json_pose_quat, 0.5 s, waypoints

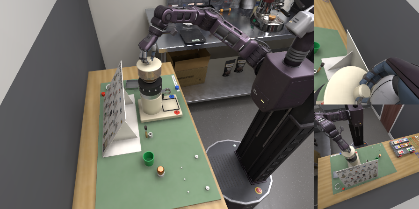R 598 -213 1164, 1 -1 -100, 87 50 0, 19, tips 13 23 104, 20 54 105, 5 55 105, -9 36 47, -18 35 43. Base. Camera 684 538 1665, -11 -68 -73, -98 18 -2
{"arm": {"position": [0.598, -0.213, 1.164], "rotation": [0.006, 0.502, 0.865, -0.003], "gripper": 0.019, "thumb": [0.013, 0.023, 0.104], "index": [0.020, 0.054, 0.105], "middle": [0.005, 0.055, 0.105], "ring": [-0.009, 0.036, 0.047], "little": [-0.018, 0.035, 0.043]}, "base": [0.000, 0.000, 0.000]}

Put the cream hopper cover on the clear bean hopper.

{"arm": {"position": [0.597, -0.213, 1.159], "rotation": [0.000, 0.504, 0.864, -0.001], "gripper": 0.021, "thumb": [0.012, 0.021, 0.104], "index": [0.020, 0.056, 0.105], "middle": [0.006, 0.057, 0.105], "ring": [-0.008, 0.034, 0.047]}, "base": [0.000, 0.000, -0.001]}
